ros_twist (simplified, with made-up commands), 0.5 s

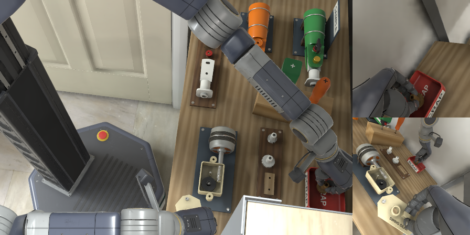R 440 -92 920, 0 0 -100, 76 65 0, 7, tips 15 34 124, 23 56 125, 6 56 125, -10 43 56, -22 42 51. L 681 159 861, 0 0 -100, -100 9 0, 4, tips 16 -35 124, 22 -57 126, 4 -52 125, -13 -48 122, -28 -51 110. Base. Camera 484 -277 1935, -18 36 -91, 89 46 1

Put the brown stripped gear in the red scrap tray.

right_twist: {linear: {x: 0.000, y: 0.000, z: 0.000}, angular: {x: 0.00, y: 0.00, z: 0.00}}
right_gripper: {position: 0.000}
right_thumb: {thumb_x: -0.003, thumb_y: 0.001, thumb_z: 0.000}
right_index: {index_x: 0.000, index_y: 0.000, index_z: 0.000}
right_middle: {middle_x: 0.000, middle_y: 0.000, middle_z: 0.000}
right_ring: {ring_x: 0.000, ring_y: 0.000, ring_z: 0.000}
right_little: {little_x: 0.000, little_y: 0.000, little_z: 0.000}
left_twist: {linear: {x: 0.000, y: 0.001, z: 0.000}, angular: {x: 0.00, y: 0.00, z: 0.00}}
left_gripper: {position: 0.012}
left_thumb: {thumb_x: -0.004, thumb_y: 0.028, thumb_z: 0.007}
left_index: {index_x: 0.002, index_y: -0.028, index_z: 0.009}
left_middle: {middle_x: 0.000, middle_y: -0.012, middle_z: 0.002}
left_ring: {ring_x: 0.000, ring_y: -0.008, ring_z: 0.000}
left_little: {little_x: 0.000, little_y: -0.008, little_z: 0.000}
cmd_vel: {linear: {x: 0.000, y: 0.000}, angular: {z: 0.000}}
